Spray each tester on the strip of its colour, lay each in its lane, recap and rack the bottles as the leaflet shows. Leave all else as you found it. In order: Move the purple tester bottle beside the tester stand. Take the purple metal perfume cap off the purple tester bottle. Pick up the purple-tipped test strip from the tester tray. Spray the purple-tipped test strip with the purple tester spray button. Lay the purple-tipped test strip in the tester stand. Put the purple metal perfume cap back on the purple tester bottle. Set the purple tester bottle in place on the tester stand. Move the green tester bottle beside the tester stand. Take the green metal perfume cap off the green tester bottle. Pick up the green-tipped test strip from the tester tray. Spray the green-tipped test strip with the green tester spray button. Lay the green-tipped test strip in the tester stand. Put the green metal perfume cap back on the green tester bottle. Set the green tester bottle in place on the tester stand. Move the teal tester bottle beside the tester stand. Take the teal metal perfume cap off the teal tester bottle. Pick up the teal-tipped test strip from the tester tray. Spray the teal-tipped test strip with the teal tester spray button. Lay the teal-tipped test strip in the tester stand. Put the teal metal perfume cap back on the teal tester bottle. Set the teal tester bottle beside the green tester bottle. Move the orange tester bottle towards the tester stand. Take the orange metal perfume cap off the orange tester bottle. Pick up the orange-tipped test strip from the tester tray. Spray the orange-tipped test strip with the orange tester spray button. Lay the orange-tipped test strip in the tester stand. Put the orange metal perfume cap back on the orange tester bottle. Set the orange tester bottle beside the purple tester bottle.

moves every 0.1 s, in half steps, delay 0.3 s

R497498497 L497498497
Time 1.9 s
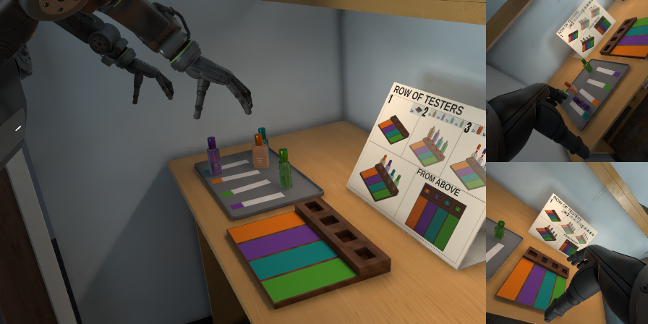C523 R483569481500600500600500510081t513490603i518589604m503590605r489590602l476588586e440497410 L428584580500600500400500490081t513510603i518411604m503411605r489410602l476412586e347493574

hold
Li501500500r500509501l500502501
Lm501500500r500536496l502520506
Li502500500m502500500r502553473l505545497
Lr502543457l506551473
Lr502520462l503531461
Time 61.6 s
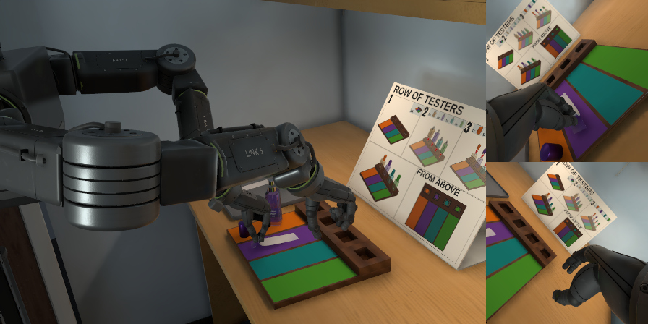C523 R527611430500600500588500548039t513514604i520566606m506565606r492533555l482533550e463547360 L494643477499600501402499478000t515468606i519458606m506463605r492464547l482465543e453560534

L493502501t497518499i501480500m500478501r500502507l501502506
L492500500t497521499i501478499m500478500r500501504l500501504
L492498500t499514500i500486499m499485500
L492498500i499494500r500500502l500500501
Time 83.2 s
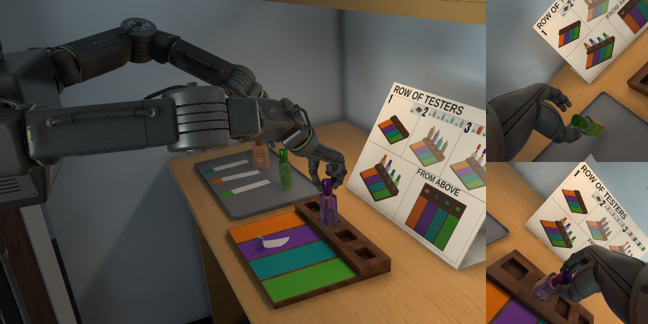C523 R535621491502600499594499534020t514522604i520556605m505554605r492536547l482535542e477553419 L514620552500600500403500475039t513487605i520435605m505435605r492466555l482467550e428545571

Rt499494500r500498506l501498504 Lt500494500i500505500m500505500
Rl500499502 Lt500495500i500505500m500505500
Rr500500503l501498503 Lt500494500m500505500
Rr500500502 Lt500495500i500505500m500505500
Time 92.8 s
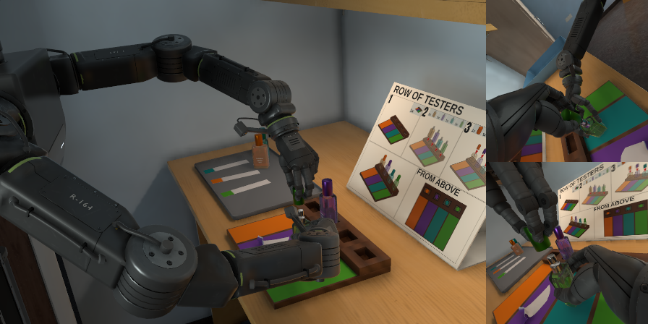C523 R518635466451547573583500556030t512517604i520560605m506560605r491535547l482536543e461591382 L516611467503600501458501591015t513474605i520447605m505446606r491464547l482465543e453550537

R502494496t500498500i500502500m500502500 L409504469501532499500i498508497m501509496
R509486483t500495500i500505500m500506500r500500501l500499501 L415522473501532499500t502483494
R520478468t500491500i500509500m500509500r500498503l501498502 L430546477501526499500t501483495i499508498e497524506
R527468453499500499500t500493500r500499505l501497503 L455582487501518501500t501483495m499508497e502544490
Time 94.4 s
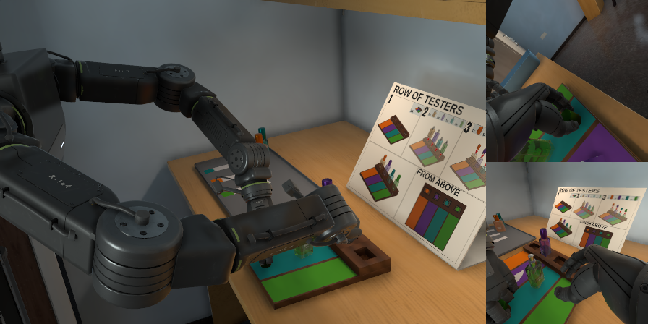C523 R525622442468583546581498559022t513520605i520556606m506554606r491534556l482532550e462570364 L496643460504600501484499599016t513475605i519447605m506446605r491464547l482465543e451568536

R498470453460496472500t500505500
R499474457460496472500t500505500
R497476462461496473500t500503499i500498499m500499499
R497482473468496478500t500503500i500500499m500500499
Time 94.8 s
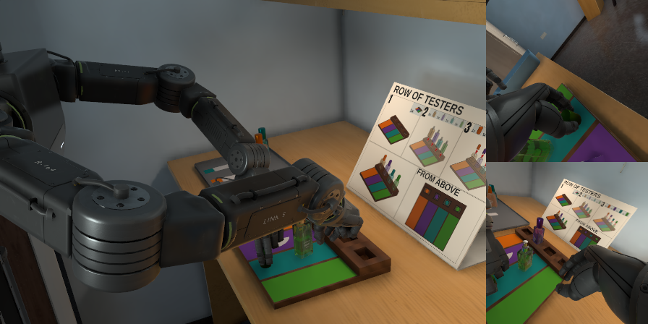C523 R526617433483595525580499561010t513526605i520549606m506548606r491534556l482532550e460560358 L496643460504600501484499599016t513475605i520447605m506445605r491464547l482465543e451568536

R495488483477498483500i500501500 Lt501491498i499504499m499505498
R498492491 L496498501t500497500i500501500m500502500
L497496500t500501500i500499500m500499500
Lt500501500i500499500
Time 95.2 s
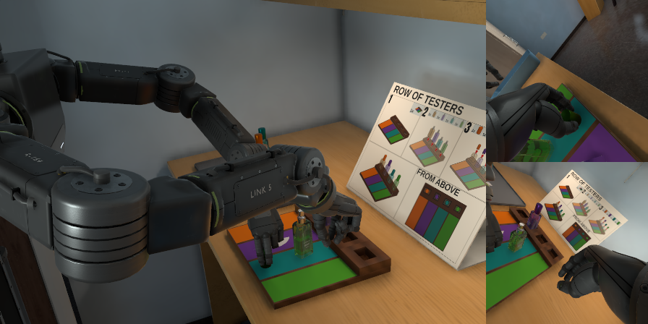C523 R526614426498600504578499562004t513530604i520547605m506547605r491534556l482532550e459556356 L496643460504600502484499599016t513475605i520447605m506445605r491464547l482465543e451568536

L499498501t500501500i500498500m500498500
R497498503 Lt500502500i500497500m500497500
Lt500504500i500496500m500496500
Lm500498500r500500501l500500501
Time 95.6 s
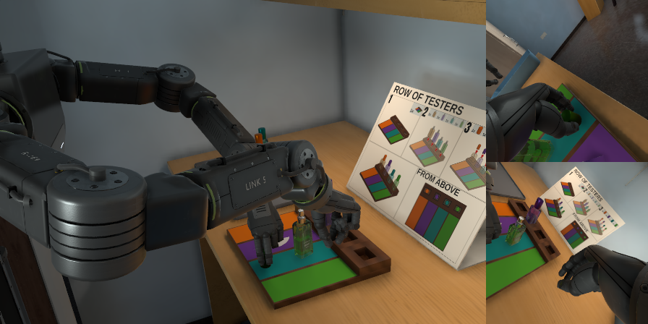C523 R527613425500600500578500563004t513531605i520548605m506548605r491534556l482532550e459556355 L496642460504600502484499599020t513477605i520446605m506444606r491464547l482465543e451568536

Lt500502499r500502505l501503503
Li500499500r500501504l500501503
R495498507 L496490501t500503500i500496500m500497500r500502504l500501505
R494498517 L496476501t500504500i500495500m500496500r500500504
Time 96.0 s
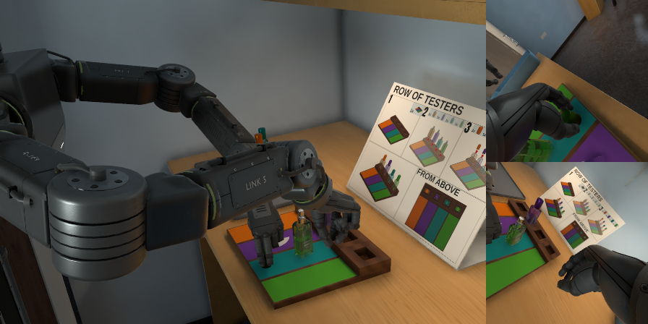C523 R527613425500600500578500563004t513531605i520548605m506548605r491534556l482532550e459556355 L496642460504600502484499599027t513481605i520442605m506441606r491464547l482465543e451568536

R489496538 L497454503r500500504l501501503
R483496564 L497432503l501501502e505458512
R478496591 L497428508499496499500t500496500i500502500m499503499e502450520
R473496612 L495446515499488499500t500490499i500504500m499505499r500500499l500500499
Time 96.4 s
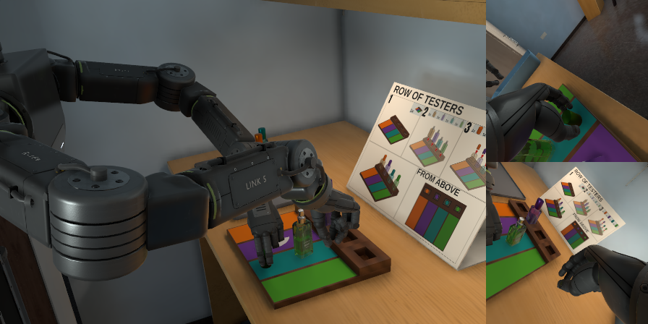C523 R526613426500600500578500563004t513531605i520548605m506548605r491534556l482532550e459556356 L496640460504600502484499599033t513483605i520438605m506438606r491466553l482467548e451566537

R470496623e549502574 L492470532500476500500t500499500i500501500m500501500r500500501l500499500
R469494629 L489488551499466501500t500501500i500501500m501500500r500500501
R471494622 L485496569499458501500m500499500l500500501
R474496608 L481498580499454501500
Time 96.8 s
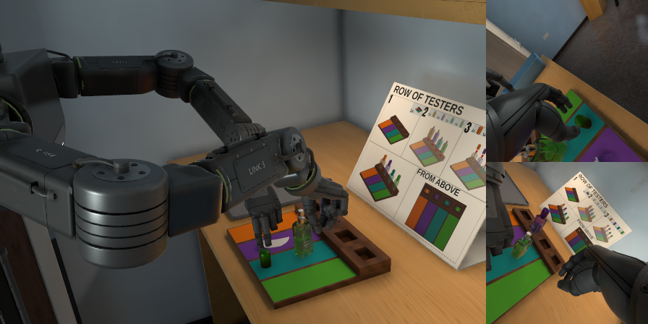C523 R523613441500600500578500563004t513531605i520548605m506548605r491534556l482532550e466557365 L496630462505600501480500598026t513479604i520439605m505440605r491466554l482467549e451558541

R478496583 L480496584499454501500
R485496555 L478498585499454501500
R489496529 L480498587499454501500
R495498513 L480500587499452501500
